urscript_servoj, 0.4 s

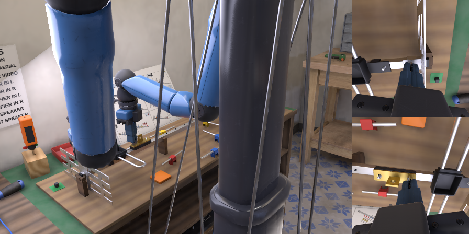R joints -9 7 96 0 -103 171, 476 -153 132, 0 0 -100, -30 95 0, 3. L joints -25 12 88 0 -100 -171, 470 35 120, 0 0 -100, 28 96 0, 3. Torso joints 829. Base. Camera -421 512 666, 65 -65 -38, -72 -69 -4
servoj([-0.1553, 0.1293, 1.6751, 0.0002, -1.8051, 2.9884]) # right
rq_move(246) # right
servoj([-0.4353, 0.2086, 1.5348, -0.0016, -1.7458, -2.9873]) # left
rq_move(246) # left
set_torso([0.829])
set_base([0.000, 0.000, 0.0000])

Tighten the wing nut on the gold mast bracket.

servoj([-0.1533, 0.1284, 1.6754, -0.0004, -1.8051, 2.9865]) # right
rq_move(202) # right
servoj([-0.4361, 0.2095, 1.5332, -0.0023, -1.7453, -2.9867]) # left
rq_move(202) # left
set_base([0.000, 0.000, 0.0002])
